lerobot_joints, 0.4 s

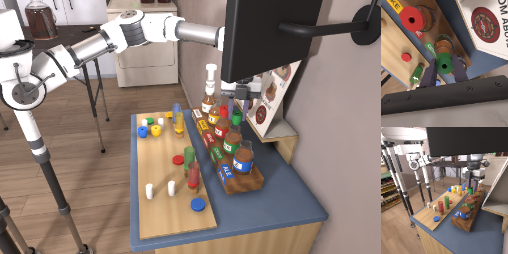R joints -42 107 95 76 72 89 66, 840 32 189, 0 0 -100, 99 -17 0, 30. Torso joints 623. Base. Camera 674 -652 606, 3 83 -56, 100 -3 1
{"j1.pos": -41.6, "j2.pos": 107.1, "j3.pos": 95.1, "j4.pos": 76.1, "j5.pos": 72.2, "j6.pos": 89.3, "j7.pos": 66.0, "grip.pos": 27, "t1.pos": 622.7, "forward.pos": 0.0, "left.pos": 0.0, "turn_left.pos": 0.0}

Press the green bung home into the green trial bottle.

{"j1.pos": -42.0, "j2.pos": 106.9, "j3.pos": 95.2, "j4.pos": 76.7, "j5.pos": 72.6, "j6.pos": 88.7, "j7.pos": 65.8, "grip.pos": 23, "t1.pos": 622.7, "forward.pos": 0.0, "left.pos": 0.0, "turn_left.pos": 0.0}
